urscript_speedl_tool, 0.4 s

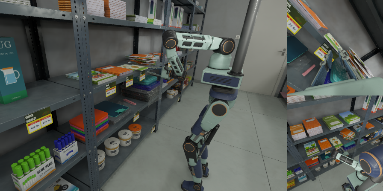R 73 311 1354, -87 2 49, 19 -91 38, 24. Base. Camera 1263, 2 38 93, 100 -5 0

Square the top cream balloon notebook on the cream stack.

speedl(in_tool([0.005, 0.001, 0.001, -0.01, 0.02, 2.01]), a=5)
rq_move(211)
set_base([0.000, 0.000, 0.000])
